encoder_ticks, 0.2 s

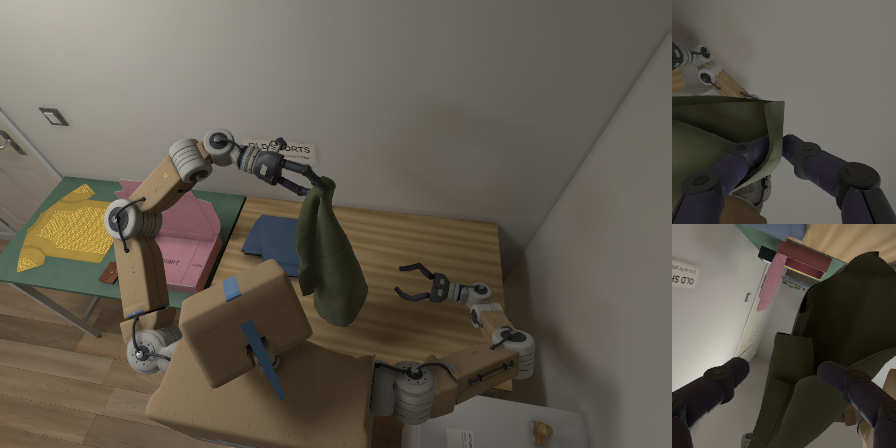R joints 61 59 -104 72 26 67 -36, 420 -257 1069, 14 99 -7, -94 11 -34, 50, tips 0 -34 146, 0 33 146. L joints 123 25 -80 77 -28 51 -73, 373 -38 1525, -12 -95 -28, -4 -28 96, 0, tips 0 4 147, 0 -11 147. Torso joints 615. Base. Camera -173 -202 2144, 58 14 -80, 18 -98 -5
2746,2725,860,2868,2342,2813,1644,50,0,-34,146,0,33,146,3451,2333,1139,2929,1730,2623,1223,0,0,4,147,0,-11,147,615,0,0,2048

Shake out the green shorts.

2667,2687,939,2822,2407,2853,1619,50,0,-34,146,0,33,146,3470,2325,1143,2908,1723,2638,1234,0,0,-28,124,0,34,114,615,0,0,2048
